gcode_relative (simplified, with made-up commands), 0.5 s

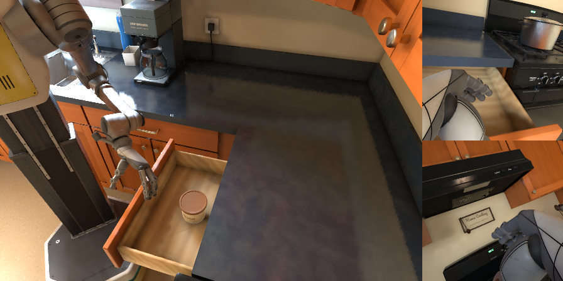R 639 16 1316, 25 91 -34, 91 -10 41, 104, tips 9 -10 133, 25 112 135, 7 113 135, -11 113 131. L 318 240 918, 52 -47 -72, -70 -71 -4, 104, tips 8 18 129, 25 -117 133, 7 -117 133, -11 -123 126. Camera 846 239 1568, -64 36 -67, 48 87 1

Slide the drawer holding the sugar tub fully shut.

T1 G91 G1 X0.0 Y-0.4 Z0.0
T2 G91 G1 X-39.3 Y-95.8 Z-20.7 A-2.2 B0.4 C-4.5 S103.7
T2 M100 (thumb) 0.3 -3.3 1.9
T2 M100 (ring) 0.1 5.3 3.4
